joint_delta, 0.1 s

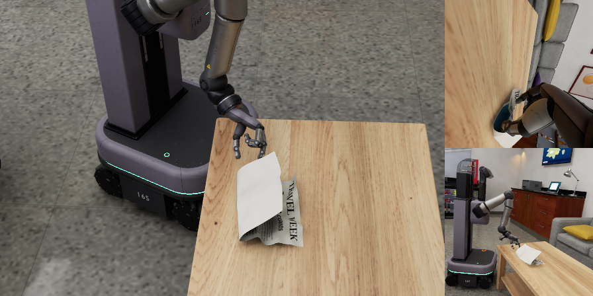R joints 129 -6 -6 142 14 68 -45, 412 -247 481, 31 -66 -68, 92 39 4, 26, tips 13 12 105, 13 66 105, 5 37 62, -8 34 56. Torso joints 367. Camera 1108 -1379 1699, -42 61 -67, 85 53 -5

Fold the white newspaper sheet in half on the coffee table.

R492508469500448491495499t500500500i500500499m500500501r500500500
